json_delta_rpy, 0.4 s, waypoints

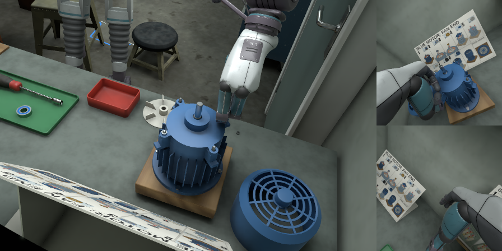R 682 -70 364, 0 0 -100, 100 0 0, 119, tips 21 -14 152, 30 130 154, 6 130 155. L 655 441 180, 4 -2 -100, -98 20 -5, 0, tips 23 -46 133, 28 -70 136, 9 -55 79. Base. Camera 1102 328 621, -68 6 -73, -4 99 12

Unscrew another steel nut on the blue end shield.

{"right": {"position": {"x": 0.1, "y": 0.3, "z": 0.3}}, "left": {"position": {"x": -0.9, "y": 1.0, "z": 0.1}, "rotation": {"roll": 1.1, "pitch": 2.2, "yaw": 32.2}, "thumb": {"thumb_x": 1.9, "thumb_y": -7.9, "thumb_z": -3.9}, "index": {"index_x": 0.3, "index_y": 8.0, "index_z": -4.6}, "middle": {"middle_x": 0.0, "middle_y": -0.4, "middle_z": -0.7}}}
